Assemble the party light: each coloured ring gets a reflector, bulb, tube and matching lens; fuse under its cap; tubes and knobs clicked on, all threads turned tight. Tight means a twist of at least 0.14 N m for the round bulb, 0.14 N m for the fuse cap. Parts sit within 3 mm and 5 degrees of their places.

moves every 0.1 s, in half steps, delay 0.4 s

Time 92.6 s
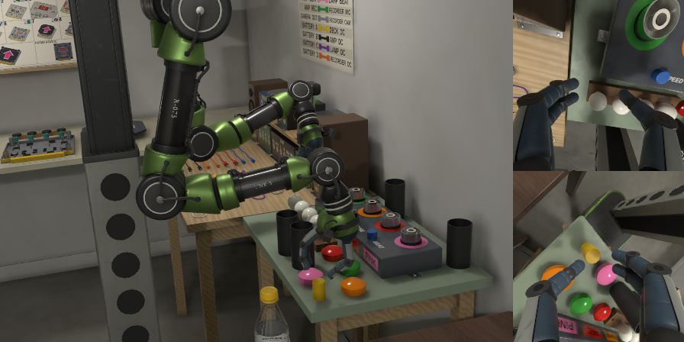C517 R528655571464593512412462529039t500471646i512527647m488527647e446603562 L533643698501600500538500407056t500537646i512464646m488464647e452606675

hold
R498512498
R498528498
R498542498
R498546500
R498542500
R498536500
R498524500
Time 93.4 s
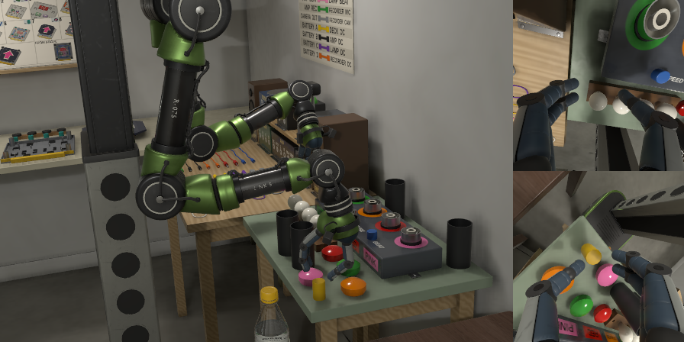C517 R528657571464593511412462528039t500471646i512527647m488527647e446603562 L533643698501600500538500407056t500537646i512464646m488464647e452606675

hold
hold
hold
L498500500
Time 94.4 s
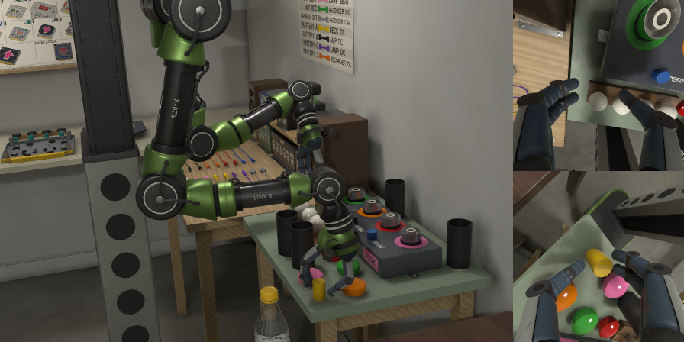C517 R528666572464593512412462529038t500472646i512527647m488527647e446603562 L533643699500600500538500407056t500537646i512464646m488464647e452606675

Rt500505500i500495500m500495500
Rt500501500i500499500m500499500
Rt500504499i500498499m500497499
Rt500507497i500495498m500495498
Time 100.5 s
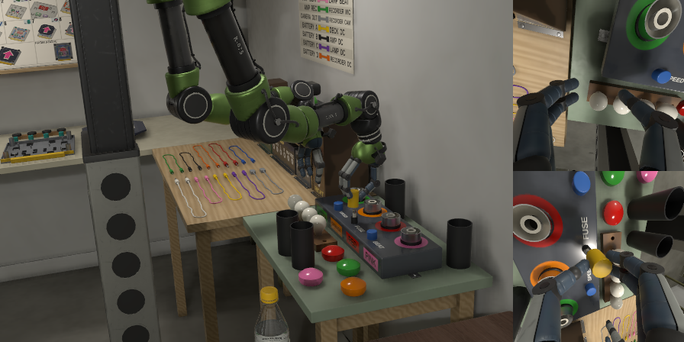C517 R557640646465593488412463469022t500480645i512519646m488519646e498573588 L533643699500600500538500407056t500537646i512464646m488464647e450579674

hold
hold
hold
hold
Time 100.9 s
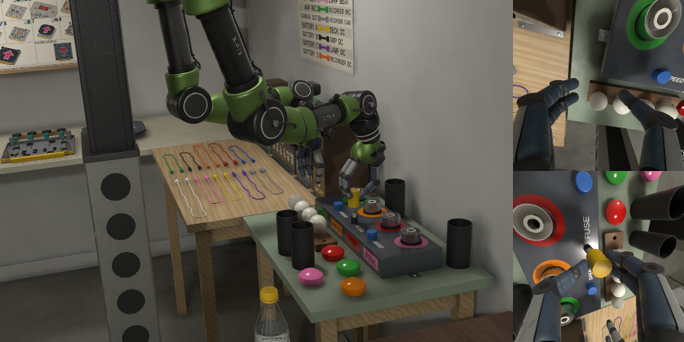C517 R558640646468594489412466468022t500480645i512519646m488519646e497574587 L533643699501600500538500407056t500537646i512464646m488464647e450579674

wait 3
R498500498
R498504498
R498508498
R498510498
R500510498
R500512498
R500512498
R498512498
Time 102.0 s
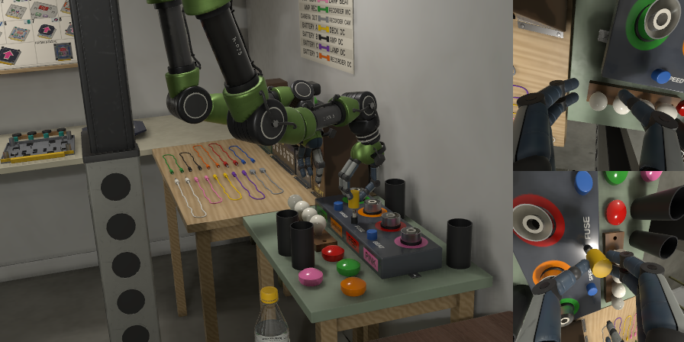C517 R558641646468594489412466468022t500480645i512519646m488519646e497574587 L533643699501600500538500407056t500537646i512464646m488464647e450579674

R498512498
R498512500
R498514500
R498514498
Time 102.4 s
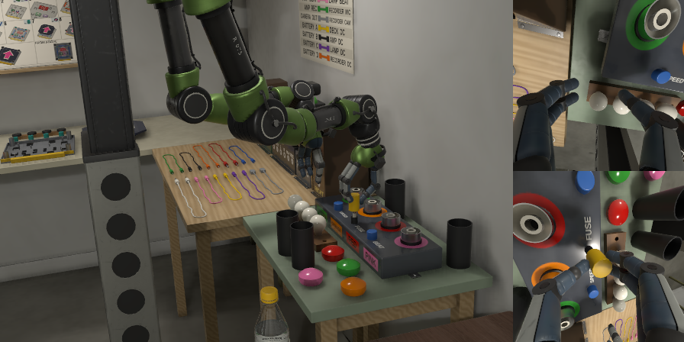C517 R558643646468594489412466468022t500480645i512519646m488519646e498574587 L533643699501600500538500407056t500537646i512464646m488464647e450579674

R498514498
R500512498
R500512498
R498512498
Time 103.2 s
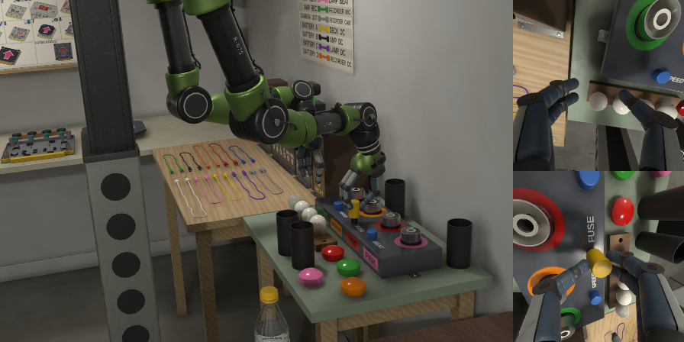C517 R558648646468594489412466468022t500480645i512519646m488519646e498574588 L533643699501600500538500407056t500537646i512464646m488464647e450579674

hold
hold
hold
hold
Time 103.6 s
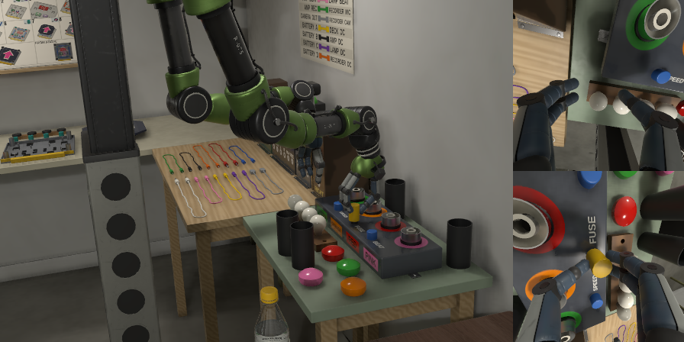C517 R558650646468594489412466468022t500480645i512519646m488519646e498573588 L533643699501600500538500407056t500537646i512464646m488464647e450579674

R498500498500530500500
R498500496500560500500
R497500492500598500500
R497500492500622500500
R495500490500640500500
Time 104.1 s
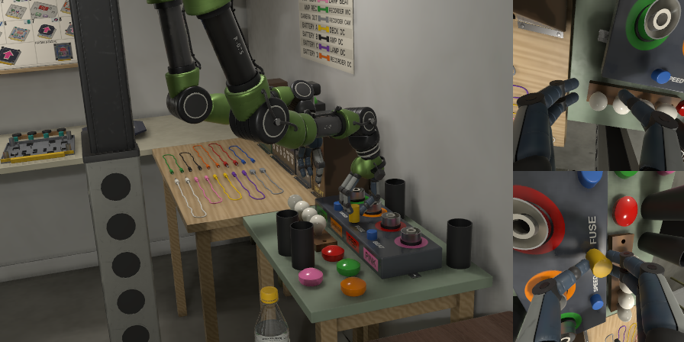C517 R558651646468594489412466468022t500480645i512519646m488519646e498573588 L533643699501600500538500407056t500537646i512464646m488464647e450579674

R493500492500646500500
R491500493500648500500
R492500495498648500500
R490500497498648500500
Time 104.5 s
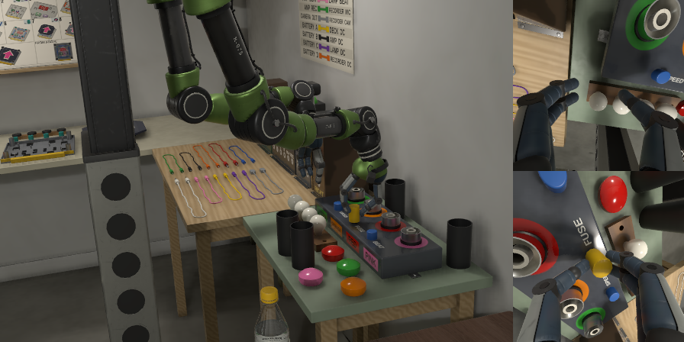C517 R558651645466594505407466511022t500480645i512519646m488519646e498574587 L533643699500600500538500407056t500537646i512464646m488464647e450579674

R490500499498648502500
R490500499500648502500
R490500501500648502500
R490500503500648502500
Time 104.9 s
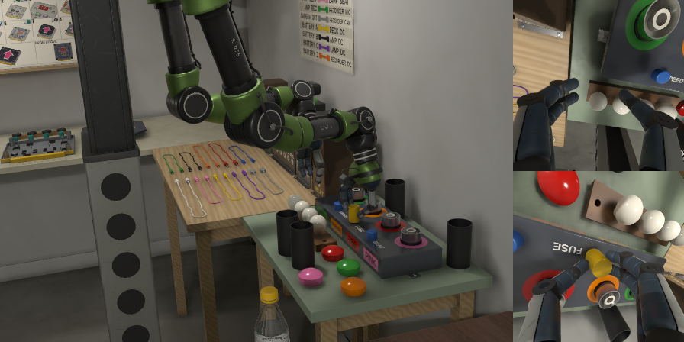C517 R557651645482594529446466577022t500479645i512518646m488519646e495575585 L533643698501600500538500407056t500537646i512464646m488464647e450579674

R492500505500648502500
R492500507500646502500
R494500506500646502500
R497500508502648502500
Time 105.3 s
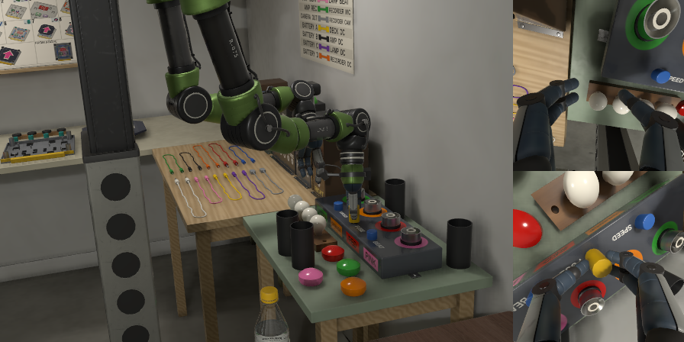C517 R556651645510594533523465591022t500479645i512518646m488519646e494576584 L533643698501600500538500407056t500537646i512464646m488464647e450579674

R499500508502648500500
R499500508502648500500
R501500508502648500500
R502500506502648500500
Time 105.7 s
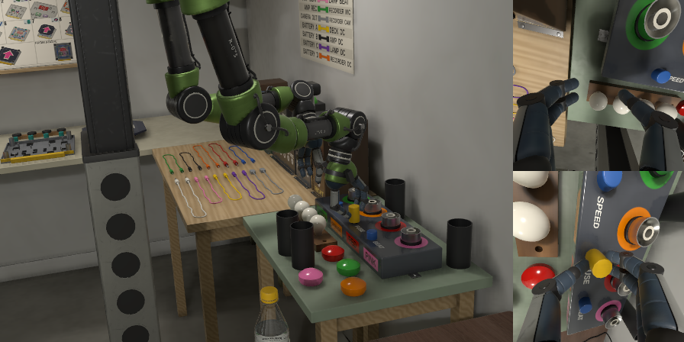C517 R556651645531594514584466543022t500479645i512518646m488519646e494575585 L533643699501600500538500407056t500537646i512464646m488464647e450579674

R504500506502648500500
R506500504502648500500
R506500502504650500500
R506500500502648498500
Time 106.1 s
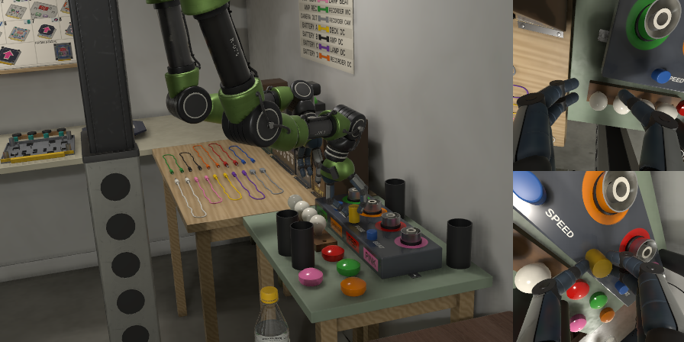C517 R556651646532594486587465465022t500479645i512518646m488519646e495575587 L533643699501600500538500407056t500537646i512464646m488464647e450579674

R506500500502646498500
R506500498502628498500
R504500498502606498500
R502500498502568498500
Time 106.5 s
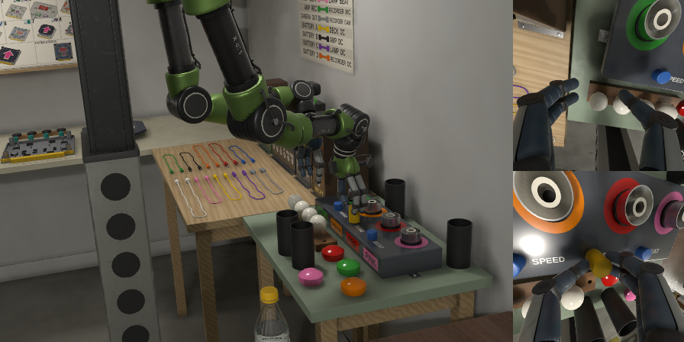C517 R557651646510594466531465411022t500479645i512518646m488519646e497573589 L533643699501600500538500407056t500537646i512464646m488464647e450579674

hold
hold
hold
hold
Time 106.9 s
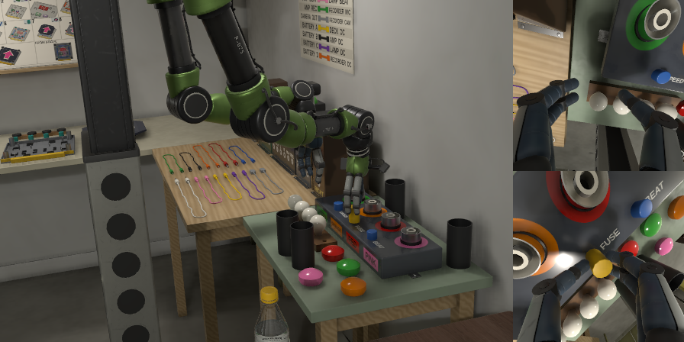C517 R557651646484594469461466415022t500480645i512518646m488519646e499573589 L533643699501600500538500407056t500537646i512464646m488464647e450579674

hold
Rt500505498i500497499m500497499
Rt500499500i500499500m500499500
Rt500498500i500501500m500501500
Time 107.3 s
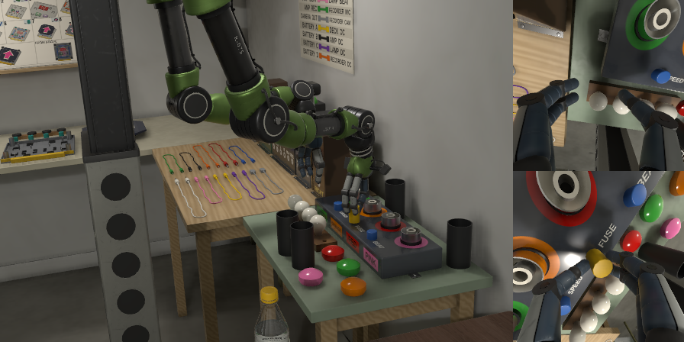C517 R557651646481594472448466421022t500480645i512519646m488519646e499573589 L533643699501600500538500407056t500537646i512464646m488464647e450579674

R498498498498496500500t500497500i500503500m500503500
R496500500496474500500t500496500i500504500m500504500
R494500502492444503500i500504500m500504500
R492500503492408503500
R492498501496380500500i500502500
R492500499500366500500t500499500
R490500497500360500500
R490498497500358500500
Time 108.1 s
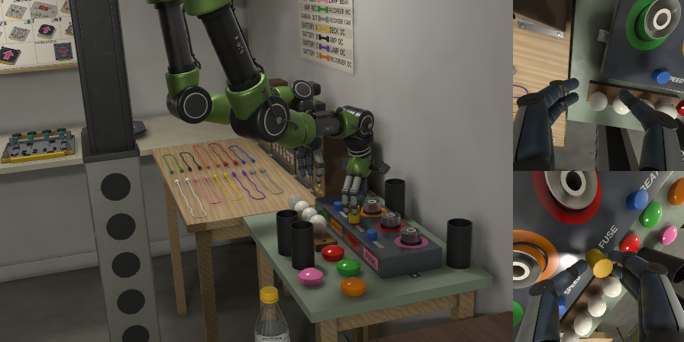C517 R557651646484593468459464416031t500475645i512523646m488523647e499573590 L533643699501600500538500407056t500537646i512464646m488464647e450579674

R492498495500356500500
R494498494500356502500
R495500492500356502500
R495500492500358502500
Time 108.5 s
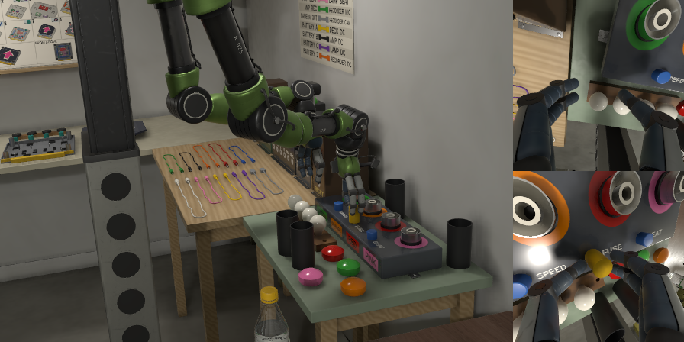C517 R556651646510592463525462411033t500474645i512525646m488525647e497573589 L533643699501600500538500407056t500537646i512464646m488464647e450579674

R497500490500358502500
R497498490500358502500
R499498490500356500500
R501500492498356500500
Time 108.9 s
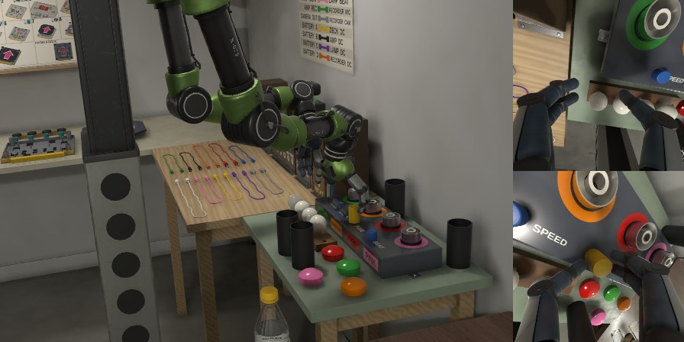C517 R556651646534592483583462459034t500474645i512525646m488525647e494575586 L533643699501600500538500407056t500537646i512464646m488464647e450579674

R504500494498356500500
R504500494498358500500
R504498496498358500500
R504498496498358500500
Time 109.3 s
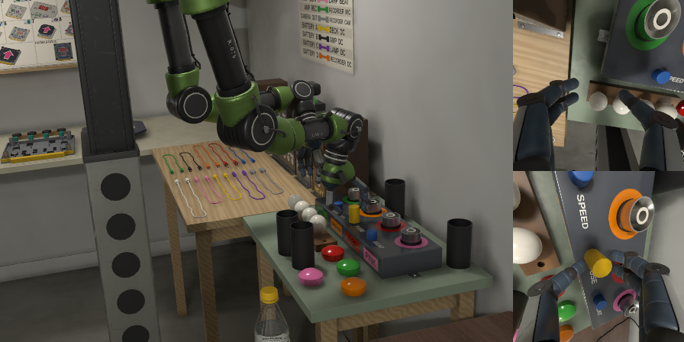C517 R556651645535592514586462533034t500474645i512525646m488525647e492576583 L533643699501600500538500407056t500537646i512464646m488464647e450579674

R506498498498356500500
R506498498498356500500
R506498500498360500500
R504498500500376498500
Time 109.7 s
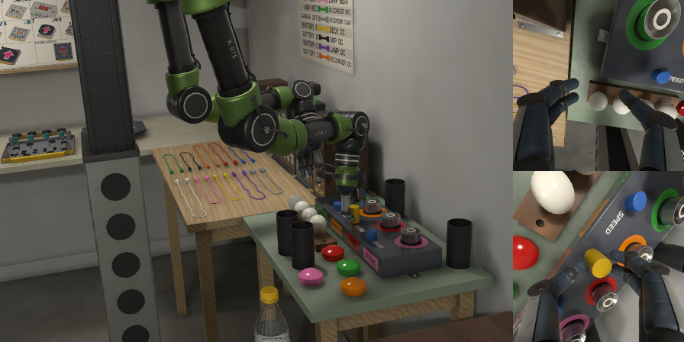C517 R557651645514592536534462586034t500474645i512525646m488525647e493576582 L533643699501600500538500407056t500537646i512464646m488464647e450579674

R502500500500398498500
R502500498500434498500
R500498498500466498500
hold
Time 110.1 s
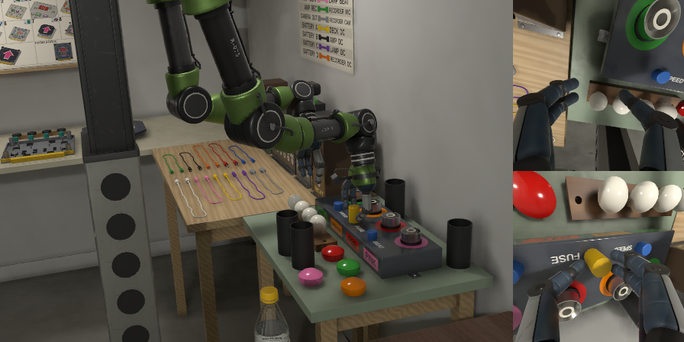C517 R557651645483593534459462583034t500474645i512525646m488525647e496575585 L533643699501600500538500407056t500537646i512464646m488464647e450579674

hold
hold
hold
Rt500505500i500495500m500495500
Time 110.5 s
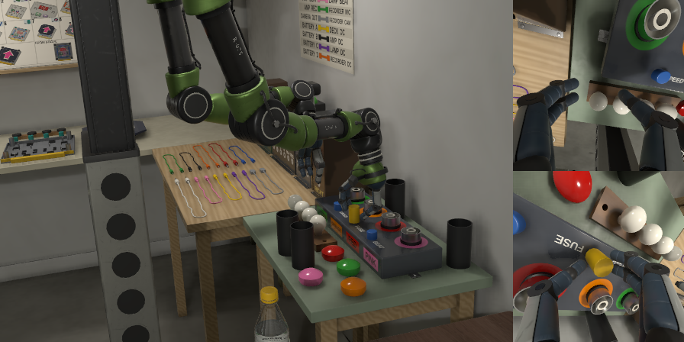C517 R558651645470593522426463556034t500474645i512525646m488525647e498574586 L533643699501600500538500407056t500537646i512464646m488464647e450579674

hold
Rm500495500
Rt500505500i500495500m500495500
Rt500499500i500495500m500499500
R498498498500504500500t500503499i500498499m500498499
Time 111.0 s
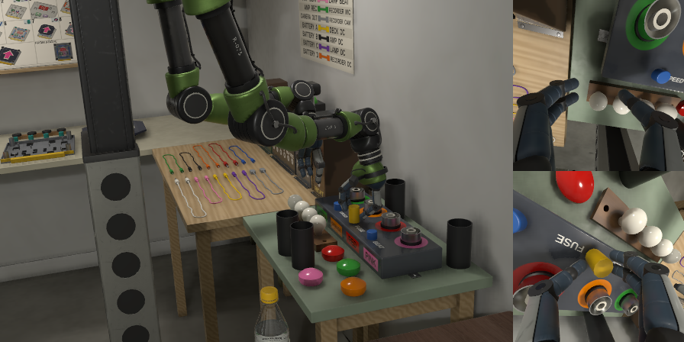C517 R558651645470593522425463555030t500476645i512523646m488523647e498574586 L533643699501600500538500407056t500537646i512464646m488464647e450579674

R498500498500528500500t500506498i500496498m500495498
R496500496500558500500t500509497i500495498m500493498
R494500494500592500500
R492498495500618500500i500494498
R490498497500634500500
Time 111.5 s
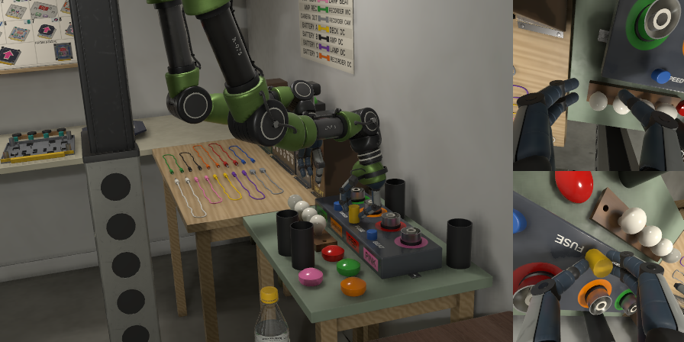C517 R557651645471593523426463556025t500478645i512520647m488520647e498574586 L533643699501600500538500407056t500537646i512464646m488464647e450579674

R490498497500640500500
R490498499500642500500t500508498i500495499
R490498501500642500500
R490498503500644502500
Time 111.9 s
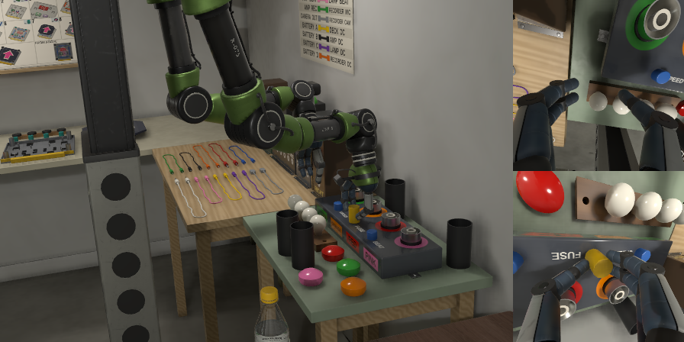C517 R557651645486593535465463586023t500479645i512519646m488519647e496575584 L533643699500600500538500407056t500537646i512464646m488464647e450579674

R492498505502644502500
R492500505502644500500
R494500506502642500500
R497498508500642500500
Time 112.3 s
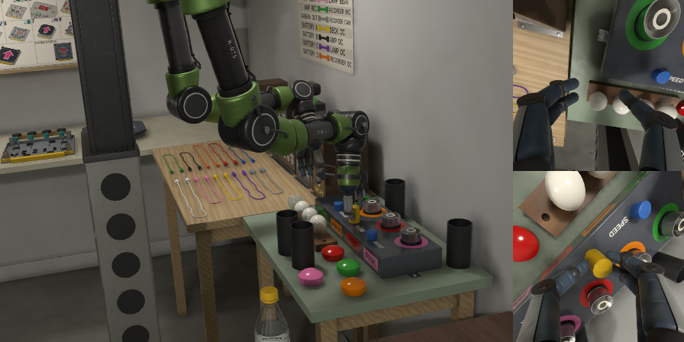C517 R556651645517593534540462584023t500479645i512519646m488519647e493576582 L533643698501600500538500407056t500537646i512464646m488464647e450579674

R499498508502644502500
R499498508502644500500
R501500508502644500500
R503498508502644500500
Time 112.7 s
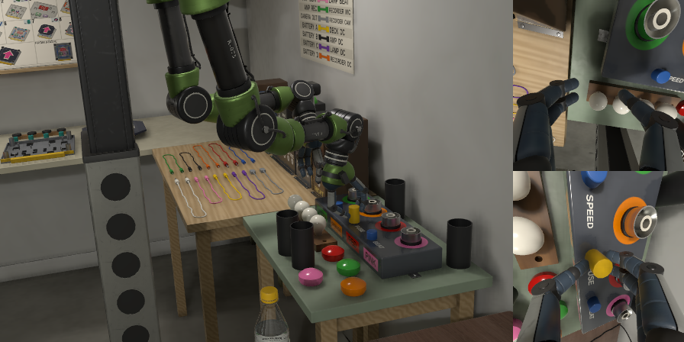C517 R556652645537592511588462527023t500479645i512519646m488519647e492576583 L533643698501600500538500407056t500537646i512464646m488464647e450579674

R504498506502644500500
R506498504502642500500
R506498502502642500500
R508498501502642498500
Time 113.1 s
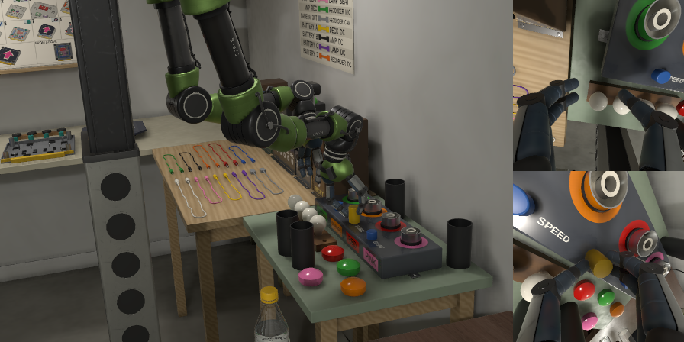C517 R556652646532592480579462453023t500479645i512519646m488519647e494575586 L533643699501600500538500407056t500537646i512464646m488464647e450579674

R508498499500640498500
R506498498500624498500
R504498498502602498500
R502498498502566498500
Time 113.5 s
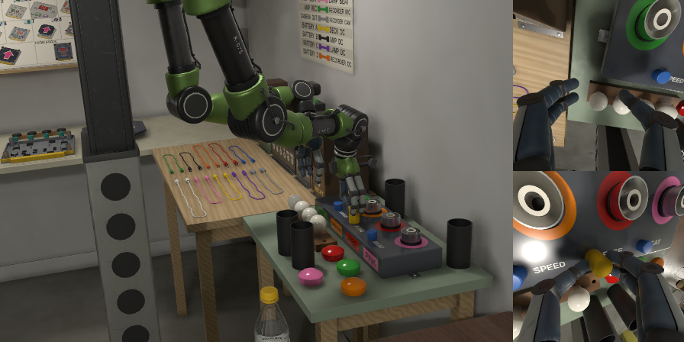C517 R557652646507593463518462409023t500479645i512519646m488519647e497573590 L533643699501600500538500407056t500537646i512464646m488464647e450579674

hold
R500498500500512500500
hold
hold
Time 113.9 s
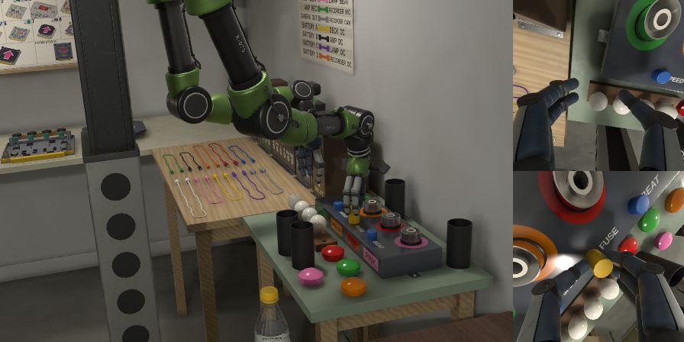C517 R557652646482593467456462418023t500479645i512519647m488519647e500572591 L533643699501600500538500407056t500537646i512464646m488464647e450579674

hold
R498498498t500504499i500497499m500496499
Rt500499500i500499500m500499500
Rt500498500i500501500m500501500
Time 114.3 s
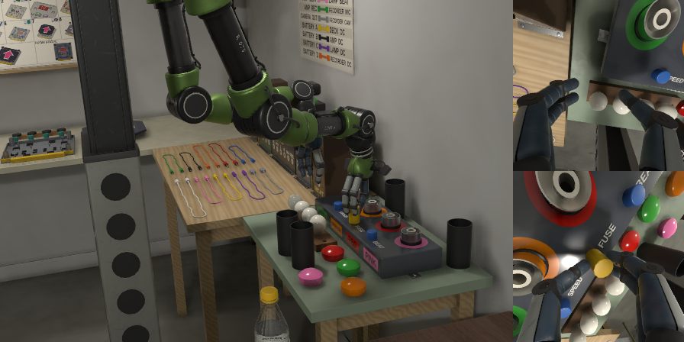C517 R557652646479593469449463423023t500480645i512519647m488520647e500572591 L533643699501600500538500407056t500537646i512464646m488464647e450579674

R498498498500496500500t500497500i500503500m500503500
R496498498500472500500t500497500i500504500m500504500
R494500498500444500500t500497500i500504500m500504500
R492500499500408500500
R490500499500382500500t500498500
R490498499500366500500m500501499
R490500499500360500500
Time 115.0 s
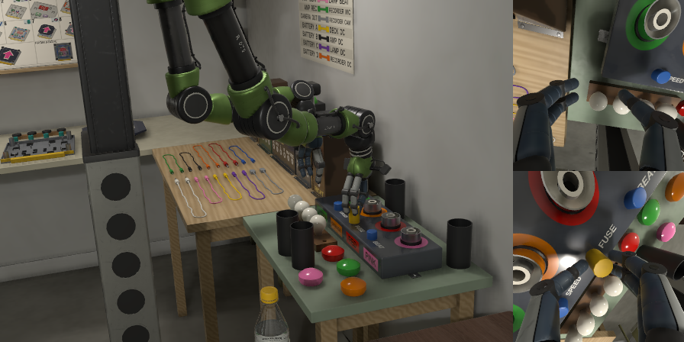C517 R557652646482593467455463419030t500476645i512523647m488523647e500572591 L533643699501600500538500407056t500537646i512464646m488464647e450579674

R490498497500358500500
R492500495500356502500
R494500494500356502500
R495500492500356502500
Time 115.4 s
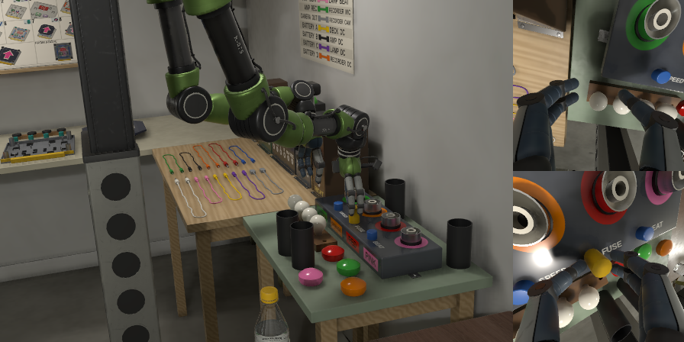C517 R556652646507592462515462409034t500474645i512525647m488525647e498573590 L533643699501600500538500407056t500537646i512464646m488464647e450579674

R495498492500358502500
R495498490500358502500
R497498492500358502500
R499500492500356500500
